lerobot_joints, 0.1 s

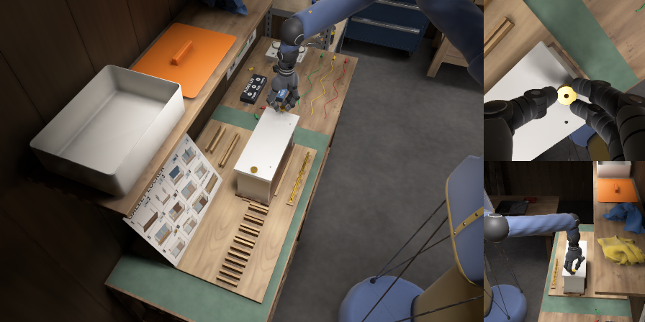R joints 114 56 -130 101 -69 9 -84, 742 -487 256, 1 1 -100, -82 -58 -1, 15, tips 0 -20 177, 15 18 178, -15 18 178. Torso joints 900. Base. Camera 660 635 1332, 14 -59 -79, -98 -21 -1
{"j1.pos": 114.4, "j2.pos": 56.4, "j3.pos": -129.7, "j4.pos": 100.6, "j5.pos": -68.6, "j6.pos": 9.3, "j7.pos": -83.9, "grip.pos": 10, "thumb_x.pos": 0.0, "thumb_y.pos": -19.6, "thumb_z.pos": 176.7, "index_x.pos": 15.2, "index_y.pos": 18.3, "index_z.pos": 178.1, "middle_x.pos": -15.2, "middle_y.pos": 18.4, "middle_z.pos": 178.1, "t1.pos": 899.7, "forward.pos": 0.0, "left.pos": 0.0, "turn_left.pos": 0.0}

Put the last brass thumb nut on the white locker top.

{"j1.pos": 114.4, "j2.pos": 56.1, "j3.pos": -129.7, "j4.pos": 100.5, "j5.pos": -68.8, "j6.pos": 9.3, "j7.pos": -83.7, "grip.pos": 0, "thumb_x.pos": 0.0, "thumb_y.pos": -9.3, "thumb_z.pos": 173.0, "index_x.pos": 15.2, "index_y.pos": 10.8, "index_z.pos": 175.6, "middle_x.pos": -15.2, "middle_y.pos": 11.3, "middle_z.pos": 175.8, "t1.pos": 899.8, "forward.pos": 0.0, "left.pos": 0.0, "turn_left.pos": 0.0}
